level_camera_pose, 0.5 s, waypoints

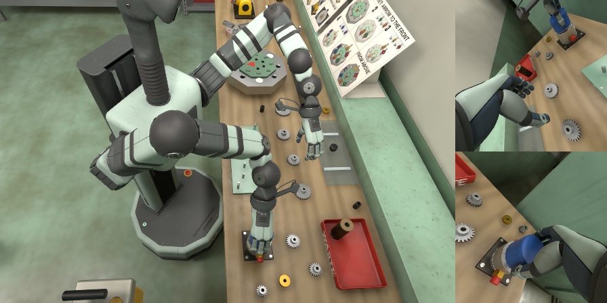R 122 744 220, 0 100 0, -6 0 -100, 60, tips 14 2 104, 18 75 105, 4 75 105, -11 69 102. L 268 695 485, -1 100 0, -32 0 95, 56, tips 12 -5 104, 17 -73 105, 3 -74 105, -10 -74 102. Base. Camera 845, 3 83 56, 100 -4 0
R530686305500600500494500400060t500500500i500500500m500500500r500500500 L567674371499600500468500595056t500500500i500500500m500500500r500500500 B500500500

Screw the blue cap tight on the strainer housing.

R531686305500600500495500400071t498495500i499507500m500507500r500513500
